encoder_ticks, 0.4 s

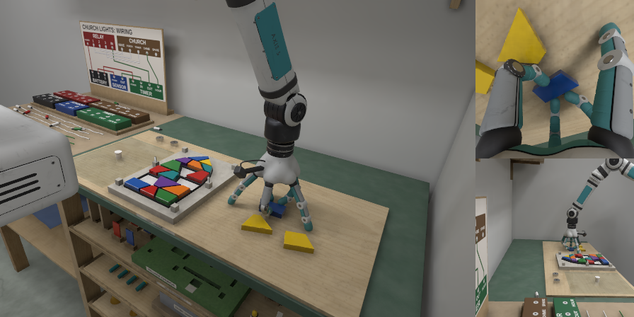R joints 19 52 98 0 29 -27, 569 -174 19, 0 0 -100, 99 14 0, 35, tips 0 -27 132, 97 -31 141, 14 20 132, -14 20 133, -97 -31 141. Torso joints 812. Base. Camera 20 -423 438, 75 49 -44, 57 -82 5
2264,2643,3165,2051,2383,1741,35,0,-27,132,97,-31,141,14,20,132,-14,20,133,-97,-31,141,812,0,0,2048

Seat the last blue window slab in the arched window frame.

2247,2577,3212,2050,2402,1765,20,0,-23,130,95,-31,142,14,18,131,-14,16,131,-95,-31,143,812,0,0,2048
